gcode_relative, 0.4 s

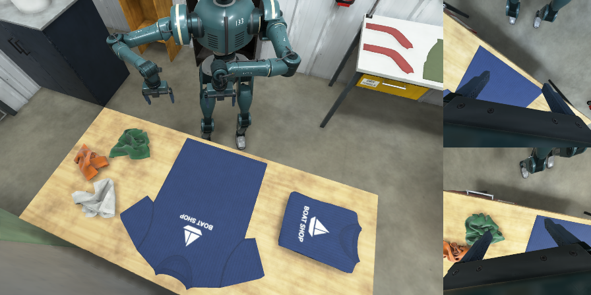R 327 -351 1061, 0 0 -100, 0 100 0, 110. L 413 -48 1111, 0 0 -100, 0 100 0, 110. Base. Camera 1084 -63 1936, -47 1 -88, 6 100 -3

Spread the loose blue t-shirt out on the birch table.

M100 (base) 22.5 -62.2 7.3
